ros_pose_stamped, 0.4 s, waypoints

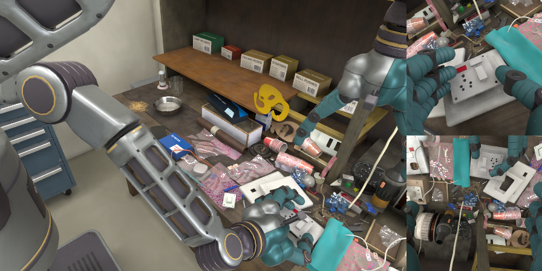R 788 -611 1122, 0 0 -100, -17 99 0, 202, tips 0 -119 232, 37 116 235, 0 116 235, -37 116 235. L 721 -570 850, 88 -7 -47, -28 -87 -40, 71, tips 0 54 232, 37 -45 234, 0 -45 234, -37 -59 235. Camera 202 -737 1522, 53 60 -61, 75 -66 1
right_pose: {position: {x: 0.7878, y: -0.6112, z: 1.1218}, orientation: {x: -0.085, y: 0.996, z: -0.001, w: 0.002}}
right_gripper: {position: 0.2017}
right_thumb: {thumb_x: 0.0000, thumb_y: -0.1191, thumb_z: 0.2321}
right_index: {index_x: 0.0368, index_y: 0.1164, index_z: 0.2347}
right_middle: {middle_x: 0.0000, middle_y: 0.1164, middle_z: 0.2347}
right_ring: {ring_x: -0.0368, ring_y: 0.1164, ring_z: 0.2347}
left_pose: {position: {x: 0.7208, y: -0.5697, z: 0.8502}, orientation: {x: -0.826, y: 0.230, z: -0.504, w: 0.100}}
left_gripper: {position: 0.0711}
left_thumb: {thumb_x: 0.0000, thumb_y: 0.0542, thumb_z: 0.2318}
left_index: {index_x: 0.0368, index_y: -0.0453, index_z: 0.2339}
left_middle: {middle_x: 0.0000, middle_y: -0.0452, middle_z: 0.2339}
left_ring: {ring_x: -0.0368, ring_y: -0.0588, ring_z: 0.2353}

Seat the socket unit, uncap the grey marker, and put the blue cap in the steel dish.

right_pose: {position: {x: 0.7880, y: -0.6112, z: 1.1215}, orientation: {x: -0.085, y: 0.996, z: -0.001, w: 0.001}}
right_thumb: {thumb_x: 0.0000, thumb_y: -0.1190, thumb_z: 0.2321}
right_index: {index_x: 0.0368, index_y: 0.1163, index_z: 0.2347}
right_middle: {middle_x: 0.0000, middle_y: 0.1163, middle_z: 0.2347}
right_ring: {ring_x: -0.0368, ring_y: 0.1163, ring_z: 0.2347}
left_pose: {position: {x: 0.7205, y: -0.5701, z: 0.8410}, orientation: {x: -0.824, y: 0.232, z: -0.507, w: 0.097}}
left_gripper: {position: 0.0562}
left_thumb: {thumb_x: 0.0000, thumb_y: 0.0437, thumb_z: 0.2303}
left_index: {index_x: 0.0369, index_y: -0.0459, index_z: 0.2339}
left_middle: {middle_x: 0.0000, middle_y: -0.0458, middle_z: 0.2339}
left_ring: {ring_x: -0.0369, ring_y: -0.0423, ring_z: 0.2331}
